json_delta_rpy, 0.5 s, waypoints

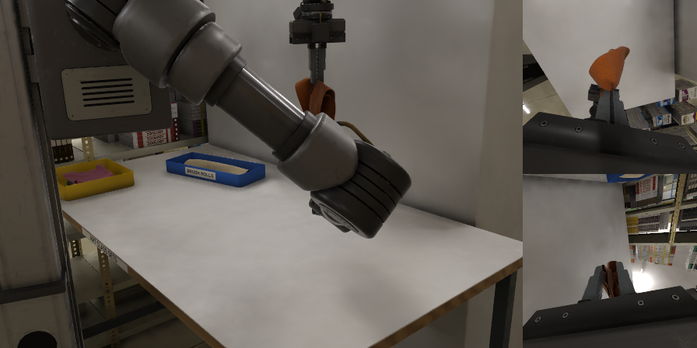R 484 91 231, 20 97 16, -98 20 0, 24. L 487 86 386, 0 0 -100, 98 -21 0, 3. Base. Camera 22 -938 514, 29 91 -29, 95 -32 -4

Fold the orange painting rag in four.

{"right": {"position": {"x": -0.6, "y": 2.1, "z": -2.5}, "rotation": {"roll": -0.4, "pitch": 0.0, "yaw": -0.4}, "grip": 0.02}, "left": {"position": {"x": 0.0, "y": -0.1, "z": 0.1}, "rotation": {"roll": 0.0, "pitch": 0.0, "yaw": 0.1}, "grip": 0.00}}
